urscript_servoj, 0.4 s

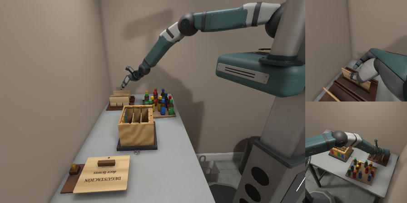R joints -35 83 54 -10 57, 691 483 916, 8 66 -74, 99 -12 -1, 6, tips 15 32 124, 15 62 125, 6 44 74. Torso joints 810. Base. Camera -306 603 1254, 86 -30 -42, -34 -94 -1
servoj([-0.6074, 1.4537, 0.9385, -0.1793, 0.9885])
rq_move(239)
set_thumb([0.015, 0.032, 0.124])
set_index([0.015, 0.062, 0.125])
set_middle([0.006, 0.044, 0.074])
set_torso([0.810])
set_base([0.000, 0.000, 0.0000])

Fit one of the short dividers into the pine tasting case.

servoj([-0.6038, 1.4711, 0.9122, -0.1877, 1.0009])
rq_move(238)
